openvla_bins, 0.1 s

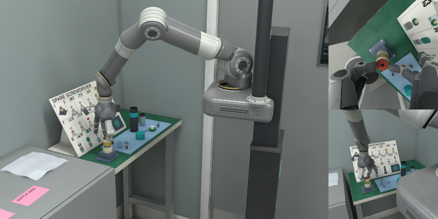R -264 129 2016, -1 94 34, -34 -32 88, 27, tips 0 -28 158, 30 100 174, 0 23 160, -30 100 173. Base. Camera 899, 0 -94 -34

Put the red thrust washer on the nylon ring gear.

128 128 128 128 128 128 57 128 127 128 128 130 127 128 130 128 128 130 127 128 128 128
